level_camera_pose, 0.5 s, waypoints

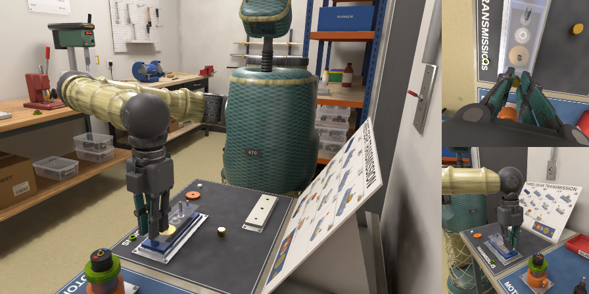R -138 358 543, -1 100 -1, 86 0 -51, 15. Camera 429, 0 32 95, 100 -1 0
R466590386499600499586500449015

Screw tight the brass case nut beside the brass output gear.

R466590386499600499499499400007
